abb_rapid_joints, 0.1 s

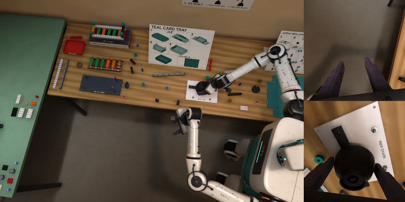R joints 79 67 -116 106 -129 50 74, 460 -380 44, 33 -9 -94, 26 97 -1, 98. L joints 79 -1 -78 72 56 -103 -75, 543 -4 225, 27 21 -94, 62 -78 0, 50. Torso joints 384. Base. Camera 512 253 1524, 15 -27 -95, -92 -38 -4
T_ROB_R: MoveAbsJ [79.0,66.6,-115.6,105.8,-128.7,49.8,73.6], vmax, fine, tool0;
T_ROB_R: g_MoveTo 98.0;
T_ROB_L: MoveAbsJ [78.8,-0.9,-78.0,71.5,56.1,-103.3,-75.0], vmax, fine, tool0;
T_ROB_L: g_MoveTo 49.7;
Set_torso [384.4];
Set_base [0.0,0.0,0.0];

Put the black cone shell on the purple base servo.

T_ROB_R: MoveAbsJ [78.0,66.0,-115.6,105.0,-129.6,49.0,74.2], vmax, fine, tool0;
T_ROB_R: g_MoveTo 88.6;
Set_base [0.1,0.0,0.0];
